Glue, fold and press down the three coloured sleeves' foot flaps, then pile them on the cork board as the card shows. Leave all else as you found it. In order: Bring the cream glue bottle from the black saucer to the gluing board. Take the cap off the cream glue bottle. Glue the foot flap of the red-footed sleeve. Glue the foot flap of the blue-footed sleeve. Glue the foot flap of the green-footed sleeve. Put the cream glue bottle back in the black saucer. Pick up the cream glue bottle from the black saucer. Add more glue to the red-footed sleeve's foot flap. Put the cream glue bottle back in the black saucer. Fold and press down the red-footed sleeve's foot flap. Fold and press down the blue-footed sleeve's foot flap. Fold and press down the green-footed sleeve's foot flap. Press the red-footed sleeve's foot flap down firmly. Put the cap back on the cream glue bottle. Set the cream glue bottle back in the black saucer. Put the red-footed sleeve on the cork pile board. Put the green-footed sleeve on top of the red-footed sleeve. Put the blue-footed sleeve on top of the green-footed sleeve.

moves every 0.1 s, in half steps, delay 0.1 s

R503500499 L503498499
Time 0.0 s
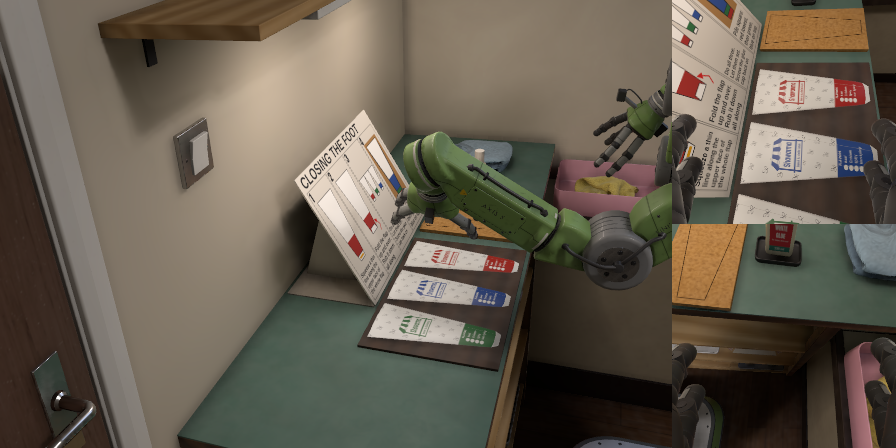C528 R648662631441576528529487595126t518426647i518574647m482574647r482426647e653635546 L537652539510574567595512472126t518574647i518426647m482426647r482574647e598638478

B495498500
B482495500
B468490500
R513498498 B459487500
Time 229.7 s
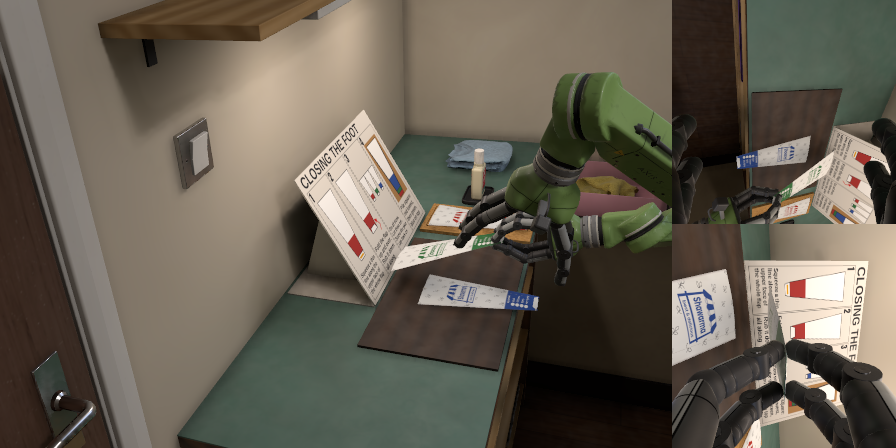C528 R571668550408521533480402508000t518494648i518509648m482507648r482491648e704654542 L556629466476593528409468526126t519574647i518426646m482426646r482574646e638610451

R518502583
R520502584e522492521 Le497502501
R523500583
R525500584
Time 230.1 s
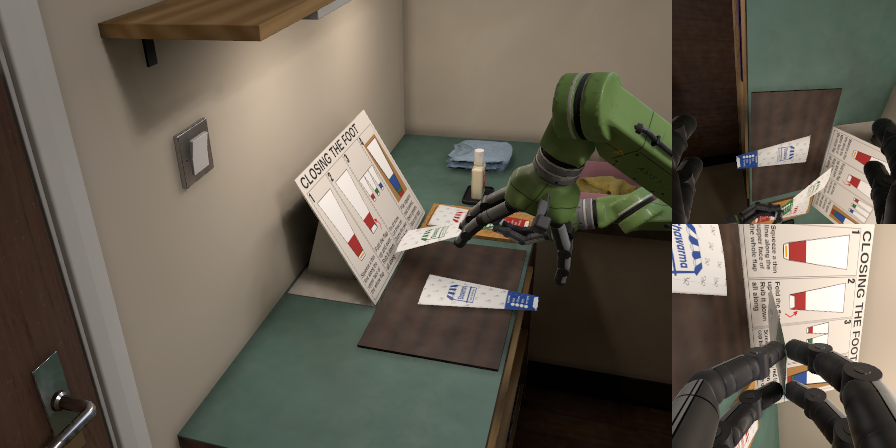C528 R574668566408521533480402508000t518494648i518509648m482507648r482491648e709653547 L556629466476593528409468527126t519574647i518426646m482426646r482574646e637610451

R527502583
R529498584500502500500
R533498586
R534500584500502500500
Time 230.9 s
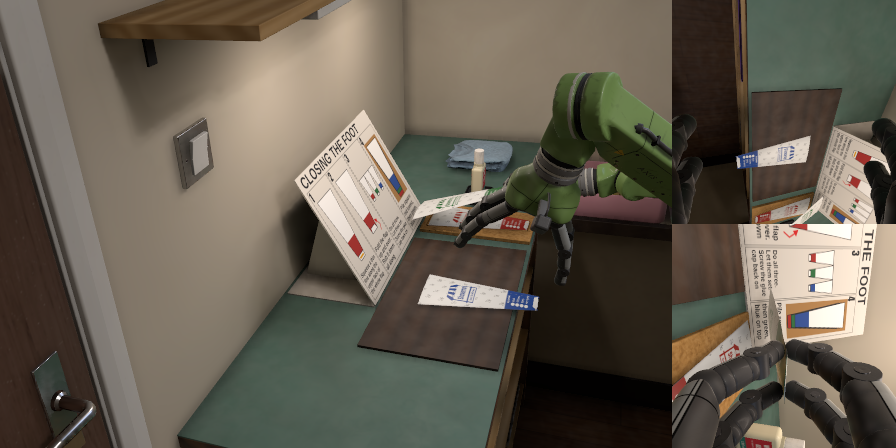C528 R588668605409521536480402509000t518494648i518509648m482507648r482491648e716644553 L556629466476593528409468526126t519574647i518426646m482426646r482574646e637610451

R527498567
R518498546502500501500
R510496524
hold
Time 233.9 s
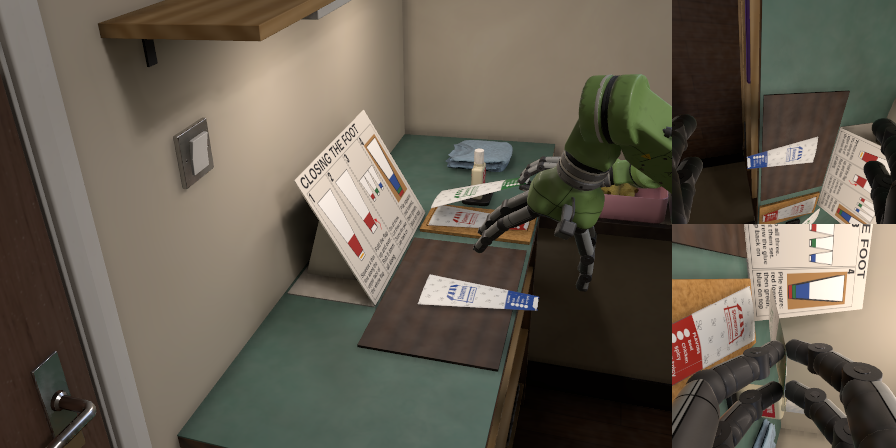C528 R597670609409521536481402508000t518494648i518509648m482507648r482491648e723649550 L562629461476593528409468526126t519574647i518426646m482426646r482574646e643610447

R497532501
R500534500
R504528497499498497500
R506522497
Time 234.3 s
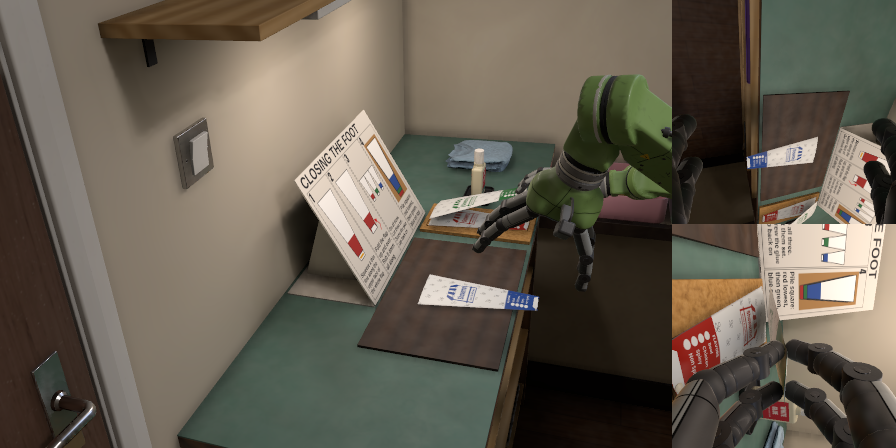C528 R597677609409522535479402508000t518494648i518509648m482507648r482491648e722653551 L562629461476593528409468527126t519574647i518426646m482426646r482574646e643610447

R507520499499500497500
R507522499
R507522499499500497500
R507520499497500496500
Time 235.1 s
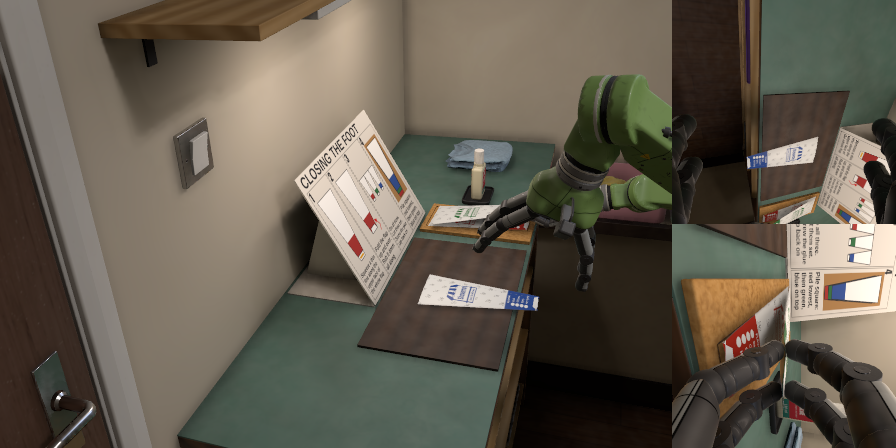C528 R599686608410526535476403509000t518494648i518509648m482507648r482491648e723655550 L562629461476593528409468527126t519574647i518426646m482426646r482574646e643610447

hold
hold
hold
hold
R501496498496500491500t500506497i500491496m500491496r500507497
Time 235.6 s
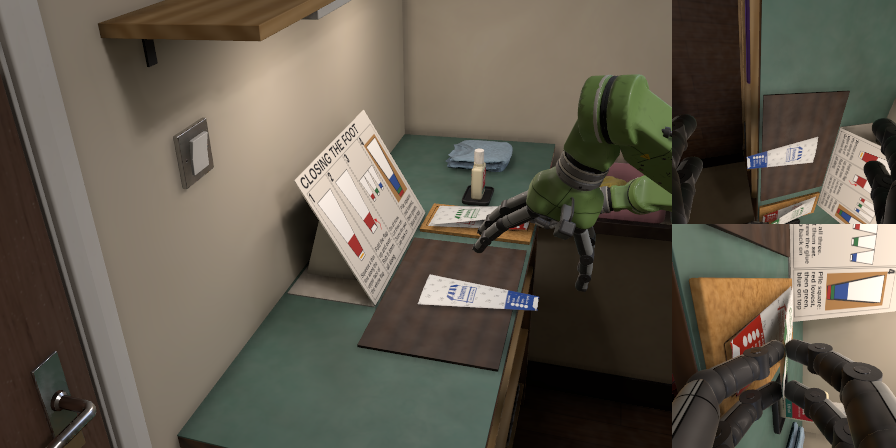C528 R599686608410526535476403509000t518494648i518509648m482507648r482491648e723655550 L562629461476593528409468527126t519574647i518426646m482426646r482574646e643610447

R501492498493500480500t500504498i500493497m500494497r500505498
R501492498490500472500t500497499i500501498m500503498r500499499
R500492500488500468500t500499499i500499498m500501498r500502499
R498492504485500465500t500494499i500505499m500506499r500495499
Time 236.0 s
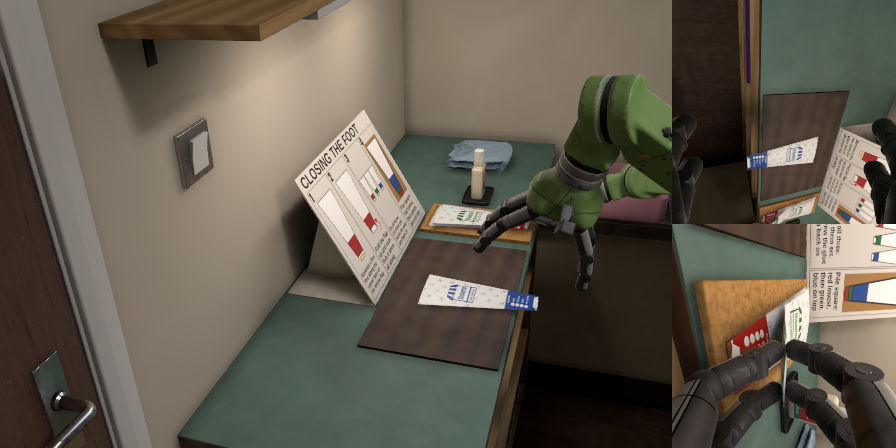C528 R599686608417545532458410516000t518492647i518508647m482508647r482491647e719645552 L562629461476593528409468527126t519574647i518426646m482426646r482574646e643610447

R495494504485500465500t500497500i500502500m500503500r500498500
R494496503486500463500t500493500i500507500m500508499r500492499
R494500503486500463500t500498500i500503500m500503500r500497500
R494500503485500465500t500493500i500507500m500507500r500493500
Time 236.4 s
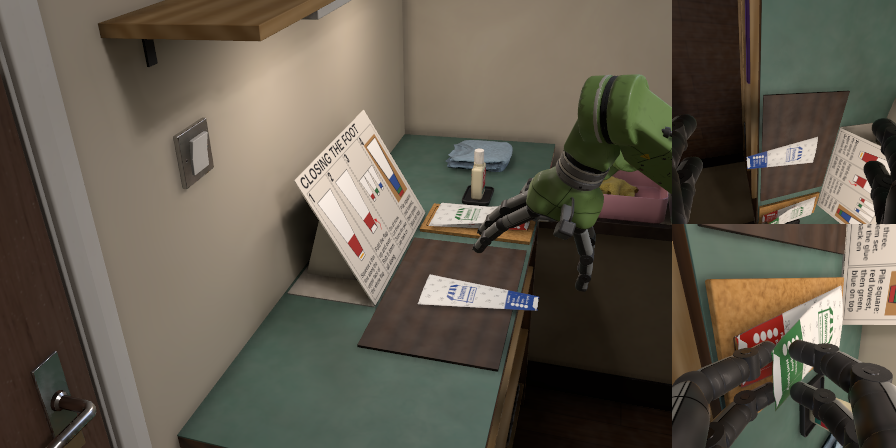C528 R598686608432568527436427525011t518486647i518514646m482514646r482486646e709637557 L562629461476593528409468527126t519574647i518426646m482426646r482574646e643610447

R492502502485500465500t500497500i500503500m500502500r500497500e435466531
R491502504486500463500t500493500i500508500m500507500r500493500
R493502505486500463500t500498500i500503500m500502500r500498500
R493500505486500463500t500493500i500507500m500507500r500493500
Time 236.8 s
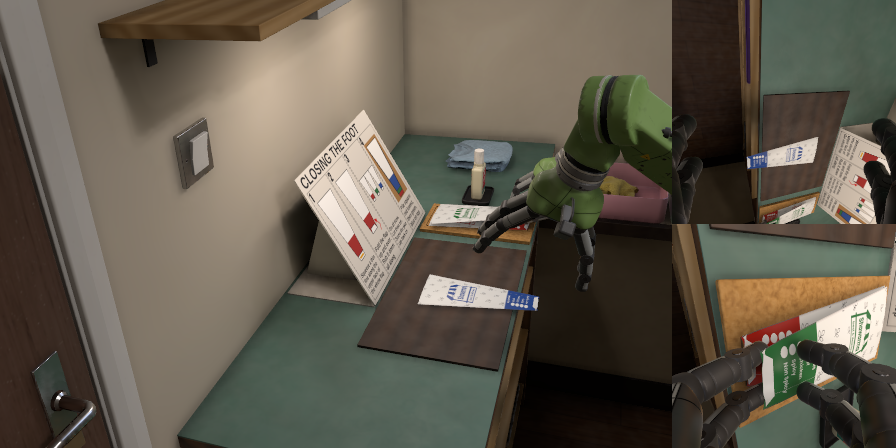C528 R596688609453587518419450531024t518480647i518520647m482520646r482480646e695628563 L562629461476593528409468527126t519574647i518426646m482426646r482574646e644610447

R491502504485500465500t500498500i500502500m500503500r500497500
R491500504487500466500t500493500i500507500m500508500r500492500
R492498502488500468500t500498500i500503500m500503500r500497500
R497496501492500477500t500493500i500507500m500507500r500493500
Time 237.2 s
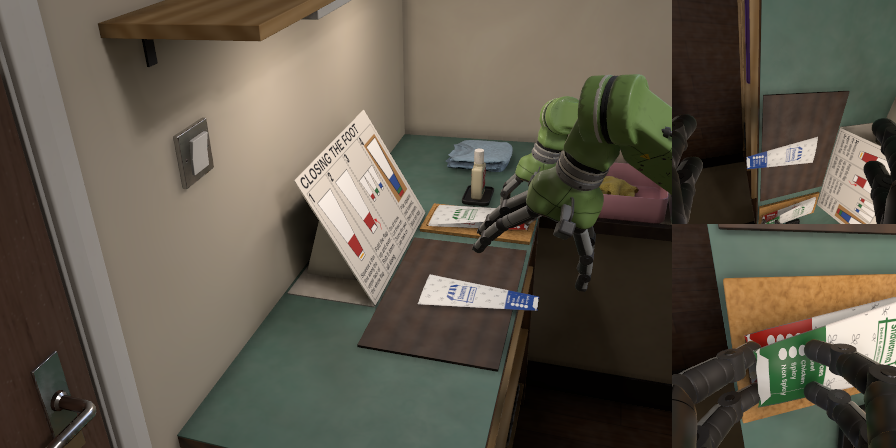C528 R595689610478597509409476535035t518474647i518525647m482526646r482474647e678618571 L562629461476593528409468526126t519574647i518426646m482426646r482574646e644610447

R505496498495500488500t500498500i500503500m500502500r500498500
R508498498497500494500t500493500i500507500m500507500r500493500
R508498498497500494500t500498500i500502500m500502500r500498500
R508498498498500495500t500493500i500507500m500507500r500493500
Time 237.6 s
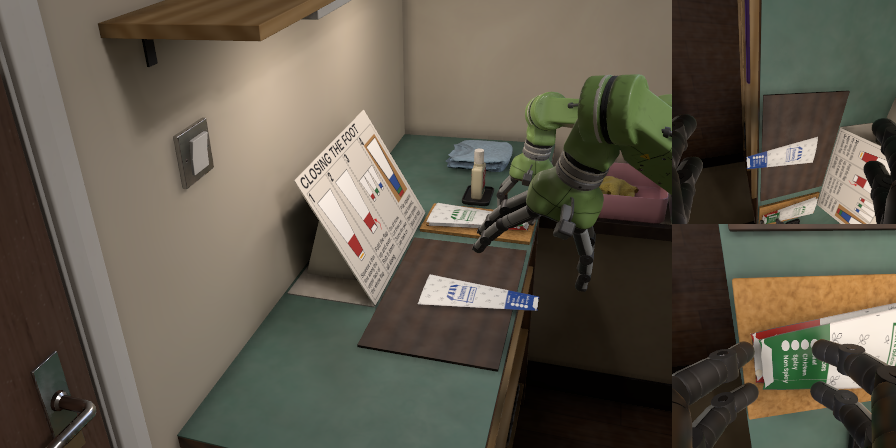C528 R596689609486599506408485536046t518469647i518531647m482531647r482469647e674615573 L562629461476593528409468527126t519574647i518426646m482426646r482574646e644610447

R508496498t500504500i500497500m500497500r500503500
R517482493504500509500t500505500i500495500m500495500r500505500
R529466489508500523500t500511500i500489500m500489500r500511500
R534452487511500526500t500504499i500495499m500495499r500505499
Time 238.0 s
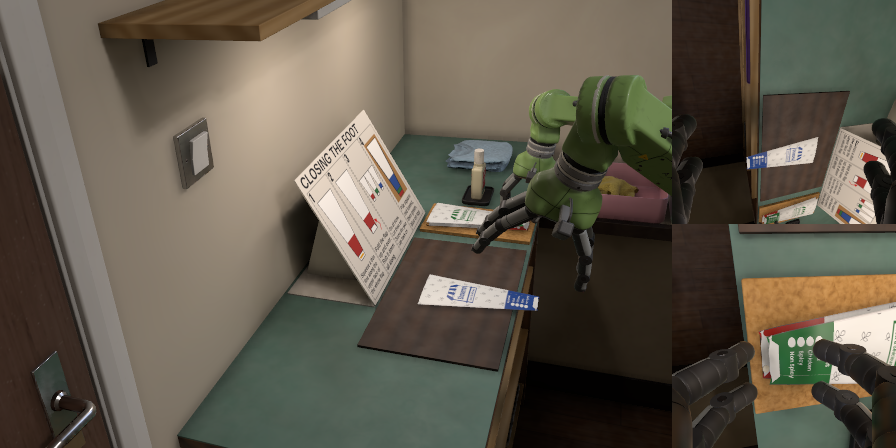C528 R599685608479597509409477535037t518473647i518527647m482527647r482473647e682619569 L561629461476593528409468527126t519574647i518426646m482426646r482574646e644610447

R530440491509500525500t500501500i500499500m500499500r500501500
R519430494506500519500t500501500i500499500m500499500r500501500
R508420498505500512500t500505499i500494499m500495499r500505499
R502414501504500509500t500501500i500499500m500499500r500501500
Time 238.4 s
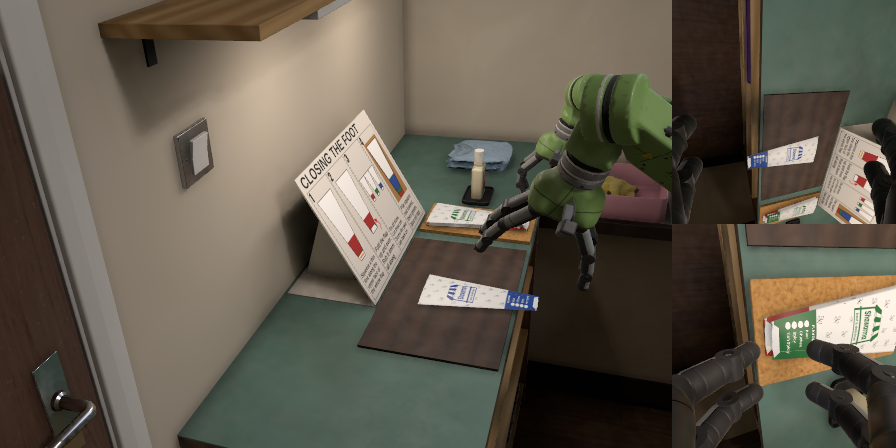C528 R603670607465592514414462533030t518477646i518523646m482523646r482476646e694620564 L562629461476593528409468526126t519574647i518426646m482426646r482574646e643610447

R502412501503500511500t500501500i500499500m500499500r500501500
R505412498503500511500t500503499i500497499m500496499r500504499
R507414499504500509500t501500500i500500501m500500501r500500501
R504442500502500505500t500503499i500496499m500496499r500504499
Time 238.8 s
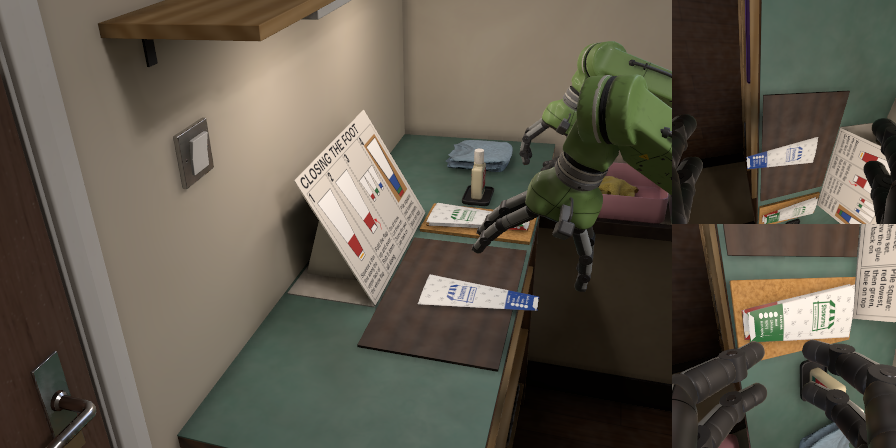C528 R603651607457589517417454532025t518479646i518521646m482520646r482479646e697615563 L562629461476593528409468527126t519574647i518426646m482426646r482574646e644610447

R503478499t500499501i500501501m500501501r500499501
R502496501500500500500
R502500501m500502501
hold
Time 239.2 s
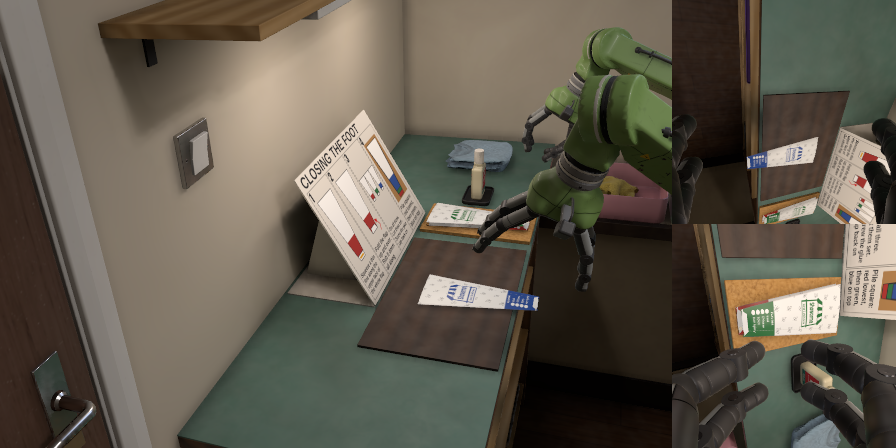C528 R603648607457589517417454532027t518478647i518521647m482521647r482479647e697614563 L562629461476593528409468527126t519574647i518426646m482426646r482574646e643610447

B505499500
B514496500
B521494500
B520494500
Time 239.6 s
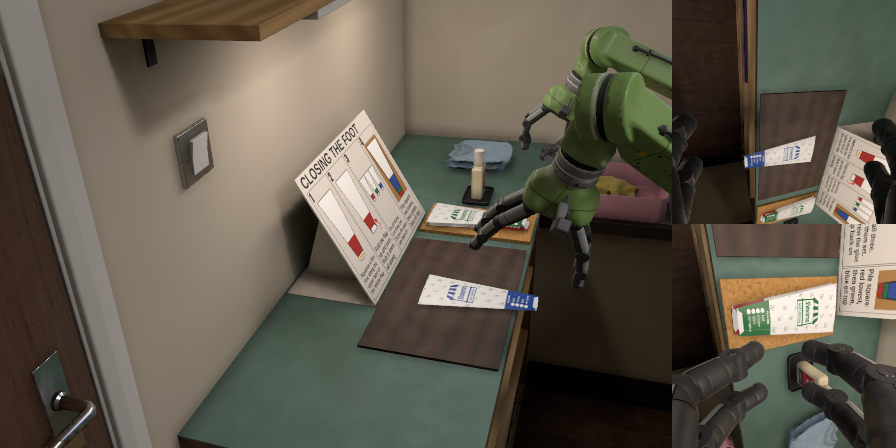C528 R599648609457588517418453532027t518478647i518521647m482522647r482479647e692614566 L558628464475593528409468526126t519574647i518426646m482426646r482574646e639610450

hold
hold
hold
hold
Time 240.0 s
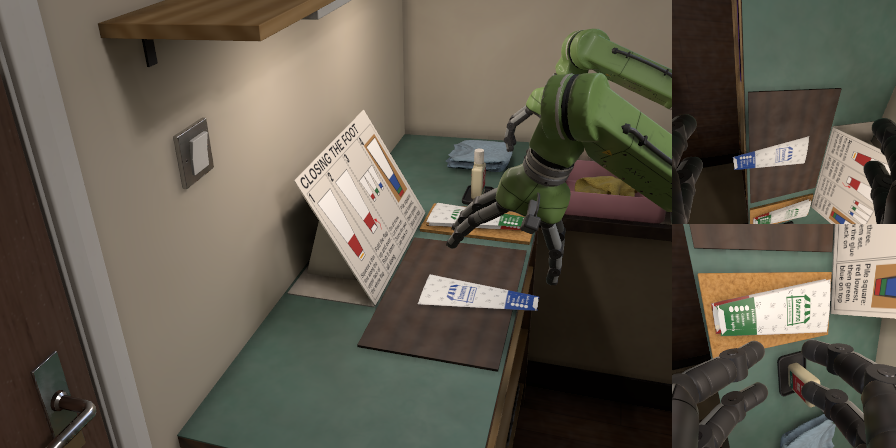C528 R596648612457589517418453532027t518478647i518521647m482522647r482479647e691614567 L555628466476593528409468527126t519574647i518426646m482426646r482574646e637610452

hold
hold
hold
hold
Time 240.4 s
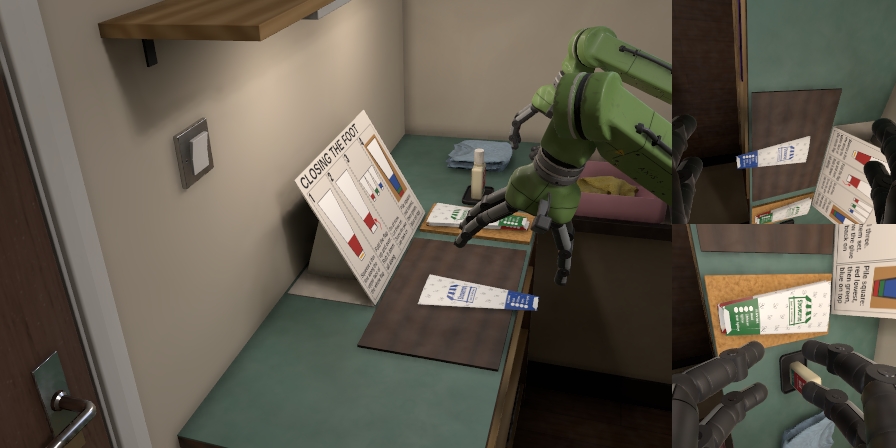C528 R596649611457589517417454532027t518478647i518521647m482522647r482479647e690614568 L555629466476593528409469527126t519574647i518426646m482426646r482574646e637610452

hold
hold
R501512482502500505500
R489534466503498511500
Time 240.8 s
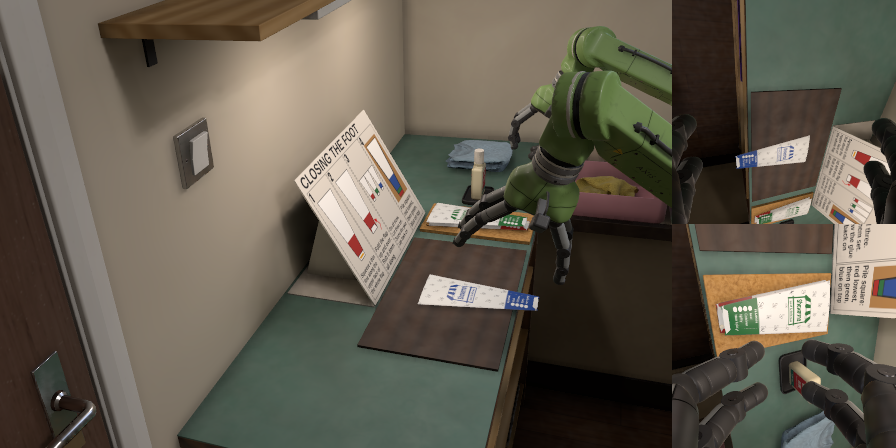C528 R596649610455588517418452532027t518478647i518521647m482522647r482479647e691615567 L556629466476593528409468526126t519574647i518426646m482426646r482574646e637610452

R482554449506498515500
R480566432507498520500
R482570424508498523500
R486566422509498525500 L504498500
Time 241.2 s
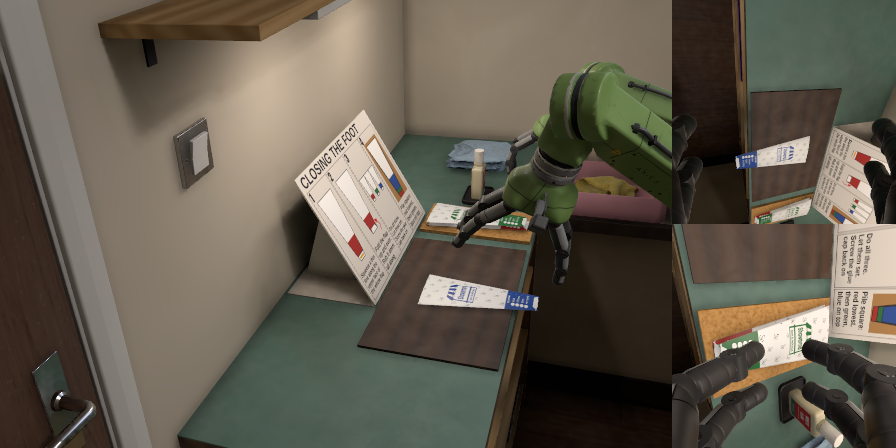C528 R591663596444580521425440528027t518478647i518522647m482522647r482479647e698627558 L555629466476593528409468527126t519574647i518426646m482426646r482574646e637610452

R491558417509498525500
R493552412509498525500
R497544405509498525500 L502498501
R505536400509500525500
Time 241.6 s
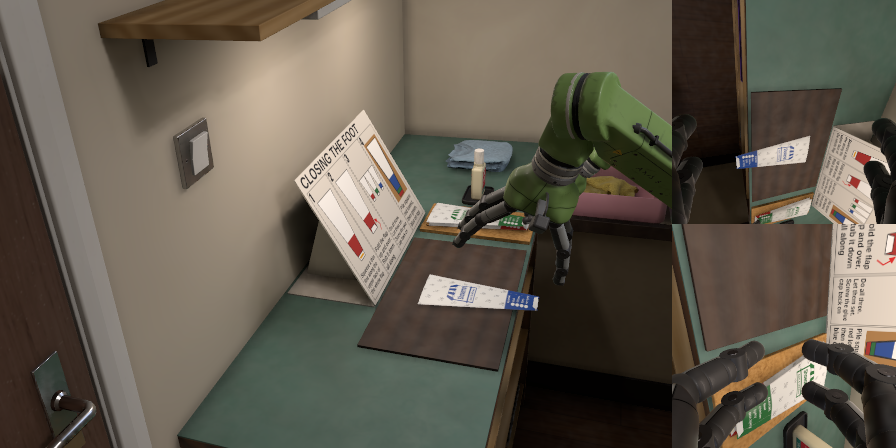C528 R589674577430567526437425522027t518478647i518522647m482522647r482479647e709638550 L555629466476593528409468527126t519574647i518426646m482426646r482574646e637610452

R510528394510500528500
R512524390510500528500
R515524390510500528500
R514524391510500528500
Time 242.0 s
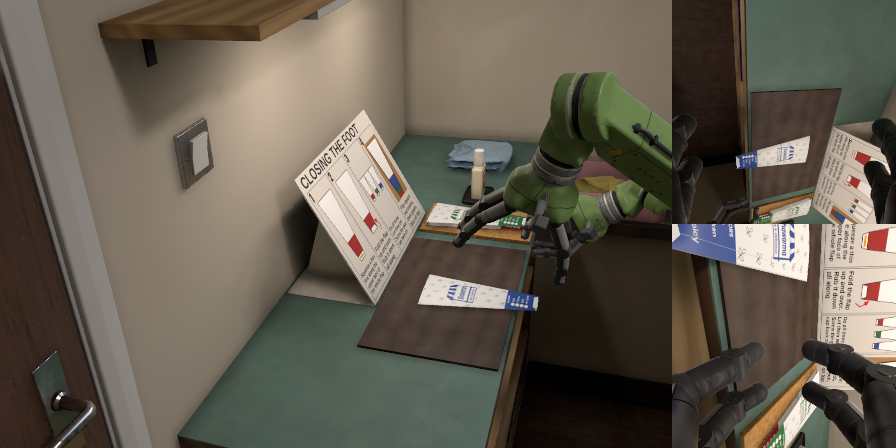C528 R591680550417547531456412516027t518478647i518522647m482522647r482479647e718646546 L555629466476593528409468527126t519574647i518426646m482426646r482574646e637610452

R512524390508498527500
R510522394509498525500
R510516414508500523500
R508510440505500516500
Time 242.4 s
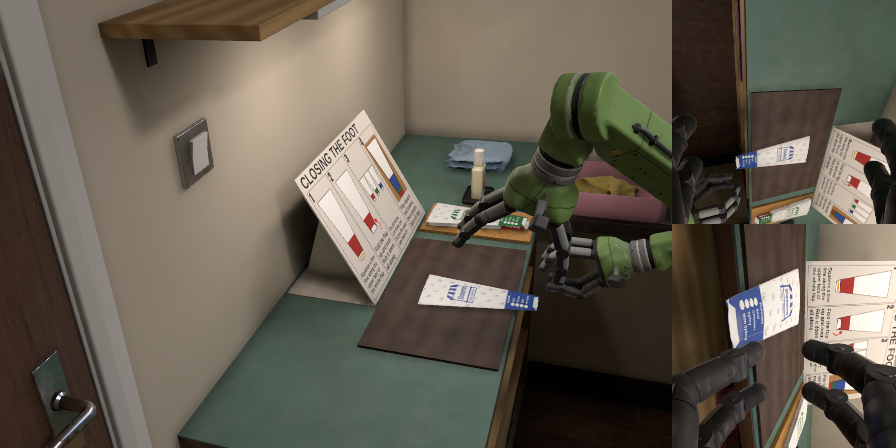C528 R593684529410529533472404510027t518478647i518522647m482522647r482479647e719655542 L555629466476593528409468527126t519574647i518426646m482426646r482574646e637610452

R506506469502500508500
hold
hold
hold
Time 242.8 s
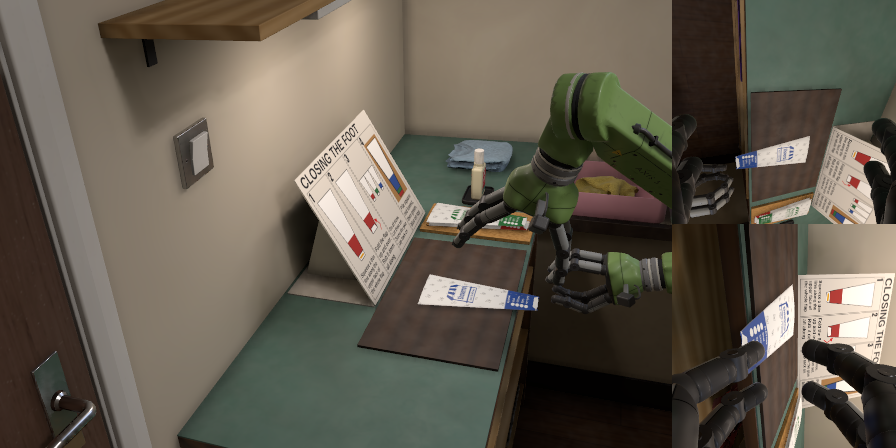C528 R593685527410527533474404509027t518478647i518522647m482522647r482479647e718656541 L555629466476593528409468527126t519574647i518426646m482426646r482574646e637610452

hold
R502498501
hold
R501498503
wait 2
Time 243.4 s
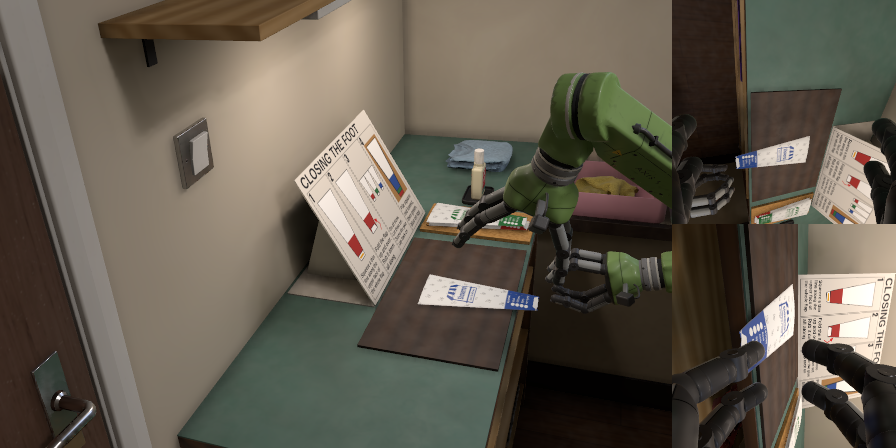C528 R593684527410527533474404509027t518478647i518522647m482522647r482479647e718656541 L555629466476593528409468527126t519574647i518426646m482426646r482574646e637610452

hold
R502512501500498504500t500501500i500499500m500499500r500501500
R502528501502498508500
R499544502503496511500
R496554503504496514500
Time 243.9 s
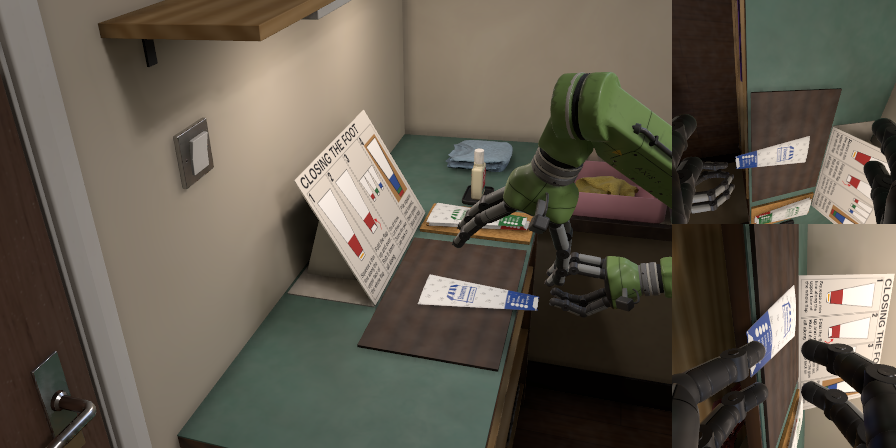C528 R592690527408522532479403507025t518479647i518521647m482521647r482479647e718659541 L555629466476593528409468527126t519574647i518426646m482426646r482574646e637610452

R488544505503496511500
R480524507
R475512512
R475504512
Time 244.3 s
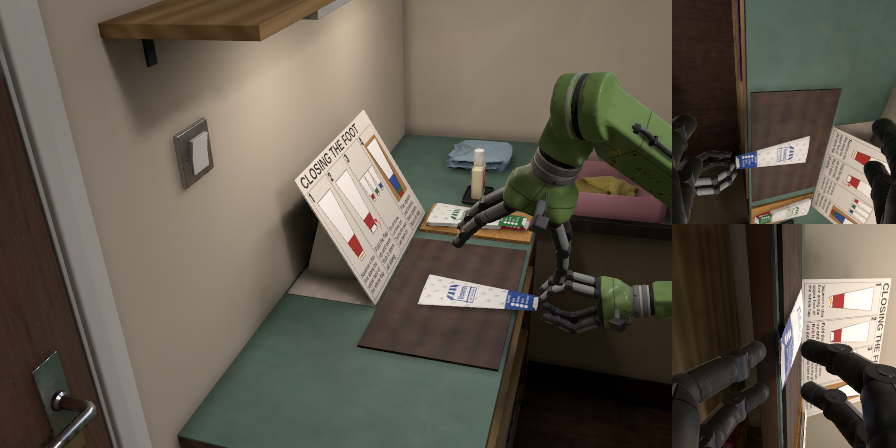C528 R589697528406517531483402506025t518479647i518521647m482521647r482479647e714662540 L555629466476593528409468527126t519574647i518426646m482426646r482574646e637610452

R479502509
R485500507
hold
hold
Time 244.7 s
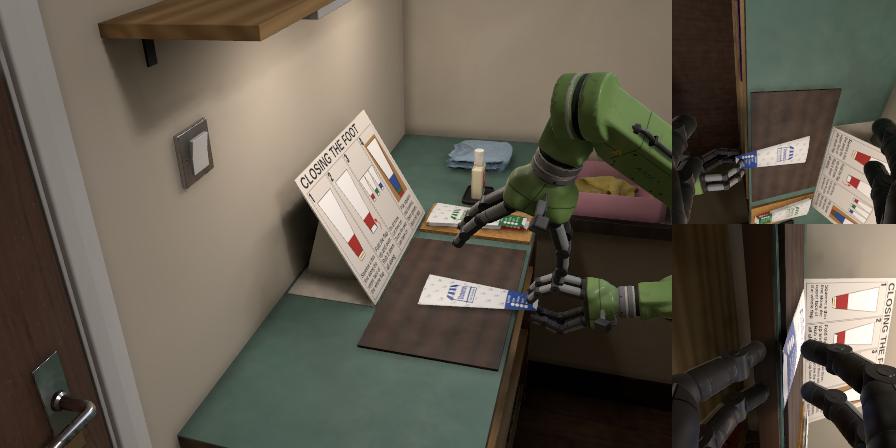C528 R584697530406518531483402506025t518479647i518521647m482521647r482479647e710662539 L555629466476593528409468527126t519574647i518426646m482426646r482574646e637610452

R502498501
Rt500503500i500497500m500497500r500503500
Rt500505500i500495500m500495500r500505500
Rt500505500i500495500m500495500r500505500
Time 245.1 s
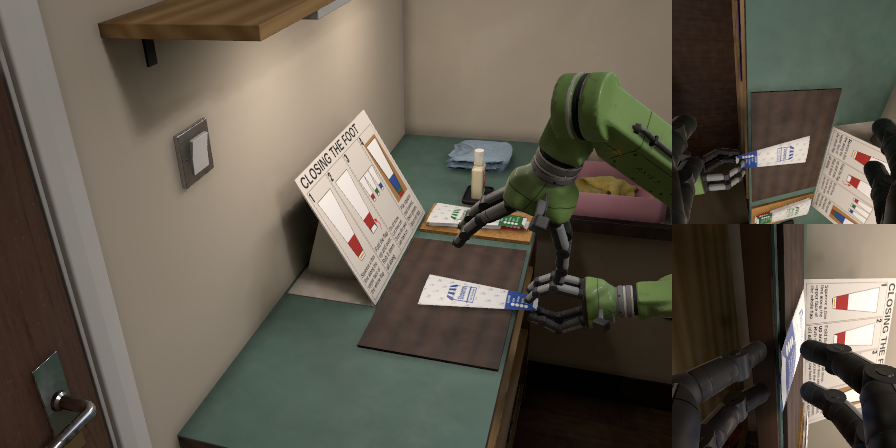C528 R584697530406518531483402506020t518482647i518518647m482519647r482482647e710662539 L555629466476593528409468527126t519574647i518426646m482426646r482574646e637610452

Rt500505500i500495500m500495500r500505500
Rt500505500i500495500m500495500r500505500
Rt500505500i500495500m500495500r500505500
Rt500505500i500494500m500495500r500505500
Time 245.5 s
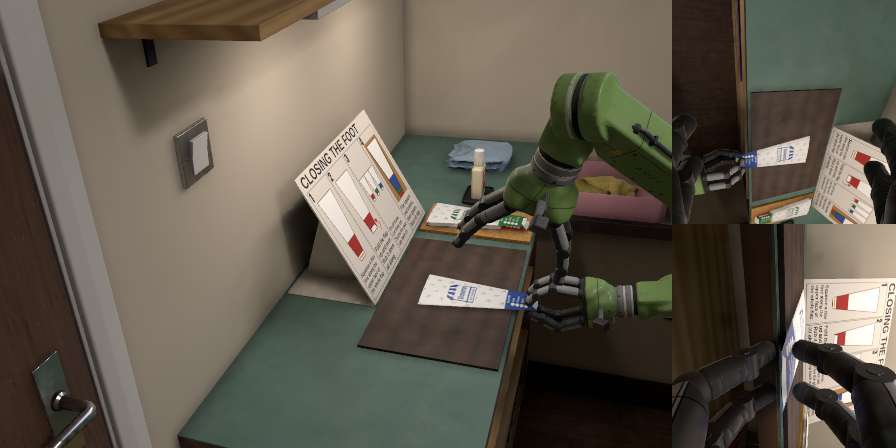C528 R584697530406518531483402506008t518488647i518513647m482513647r482487647e710662539 L555629466476593528409468527126t519574647i518426646m482426646r482574646e637610452

Rt500505500i500494500m500495500r500505500
Rt500505500i500494500m500494500r500505500
Rt500505500i500494500m500494500r500506500
Rt500506500i500493500m500494500r500506500
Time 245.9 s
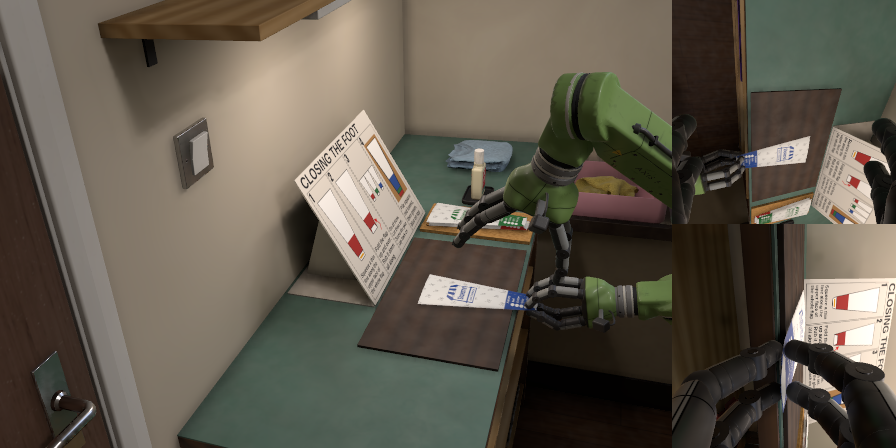C528 R584697530406518531483402506000t518493648i518508648m482508648r482492648e710662539 L555629466476593528409468527126t519574647i518426646m482426646r482574646e637610452

Rt500507499i500492499m500493499r500507499
Rt500505498i500494498m500494498r500505498
Rt500509496i500488495m500489495r500510496
hold
R502490501
R502482501
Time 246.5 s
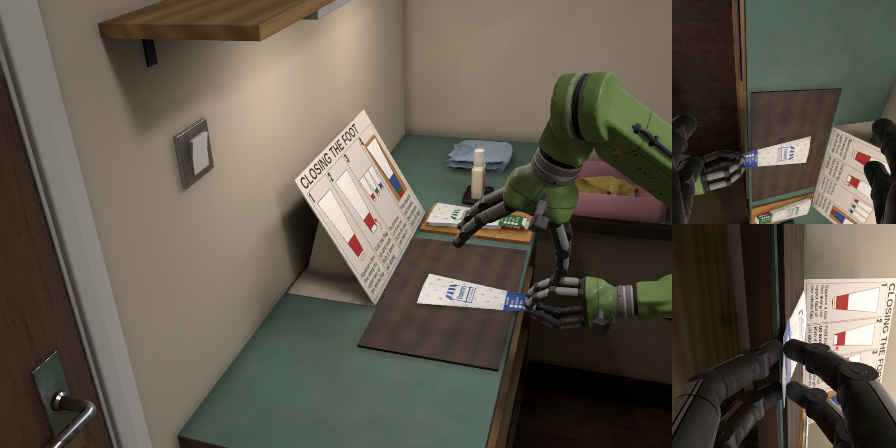C528 R584697530406518531483402506000t518493649i518508649m482508649r482492648e711662539 L555629466476593528409468527126t519574647i518426646m482426646r482574646e637610452

R499472502
R499460502499500497500
R496448503
R493438505499500497500
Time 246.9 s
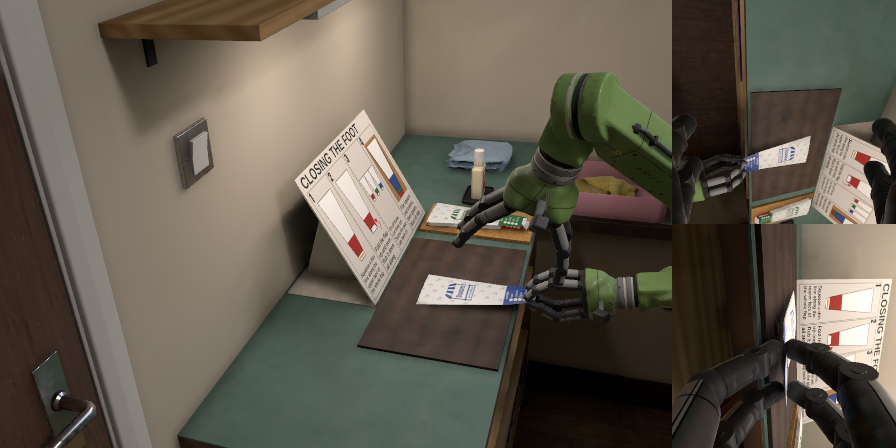C528 R583690530407519530482402506000t518493649i518508649m482508649r482492648e711659540 L555629466476593528409468527126t519574647i518426646m482426646r482574646e637610452

R485432507
R474430511
R465432515
R460434515498500499500
